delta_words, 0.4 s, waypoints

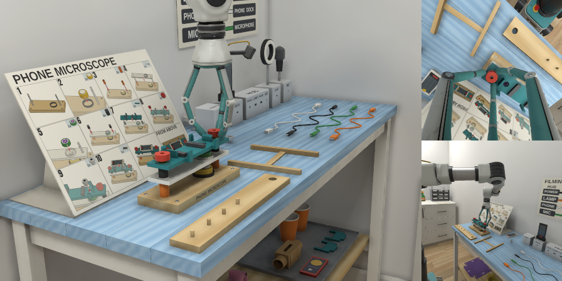R -1 307 1129, 0 100 0, -43 0 -90, 32, tips 0 -23 198, 20 7 199, -18 15 199. Base. Camera 412, -1 28 96, 100 3 0

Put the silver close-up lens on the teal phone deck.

R right 0 open 4t500498501i501505500m497499501 B500500500
